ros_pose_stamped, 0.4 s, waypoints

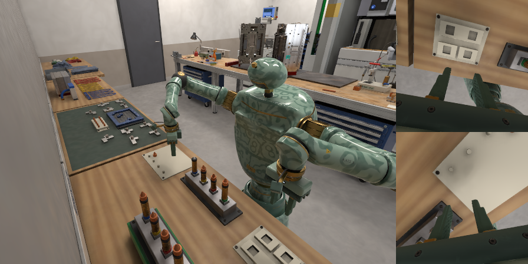R 482 -225 120, 0 1 -100, -48 -88 -1, 36. L 424 339 209, 0 -1 -100, 1 -100 1, 40. Base. Camera 865 565 700, -49 -73 -48, -82 57 -2
right_pose: {position: {x: 0.4820, y: -0.2252, z: 0.1197}, orientation: {x: -0.969, y: 0.247, z: -0.001, w: 0.004}}
right_gripper: {position: 0.0364}
left_pose: {position: {x: 0.4240, y: 0.3390, z: 0.2086}, orientation: {x: 1.000, y: 0.003, z: -0.001, w: 0.005}}
left_gripper: {position: 0.0403}
base: {forward: 0.0000, left: 0.0000, turn_left: 0.000}

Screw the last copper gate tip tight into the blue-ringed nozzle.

right_pose: {position: {x: 0.4987, y: -0.3183, z: 0.0856}, orientation: {x: -1.000, y: 0.031, z: -0.005, w: 0.001}}
left_pose: {position: {x: 0.4239, y: 0.3391, z: 0.2086}, orientation: {x: 1.000, y: 0.004, z: -0.001, w: 0.005}}
